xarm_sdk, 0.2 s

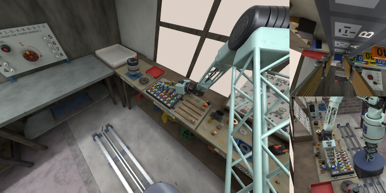R 717 673 43, 1 91 -42, -100 1 0, 42. Base. Camera 35 266 710, 47 48 -74, 71 -70 0
arm.set_servo_cartesian([716.7, 672.7, 43.0, -179.8, 65.0, -90.3])
arm.set_gripper_position(201)
base.move(0.0, 0.0, 0.0)

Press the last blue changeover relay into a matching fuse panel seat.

arm.set_servo_cartesian([716.0, 672.0, 49.0, -179.8, 65.0, -90.2])
arm.set_gripper_position(200)
base.move(0.0, -0.2, 0.0)
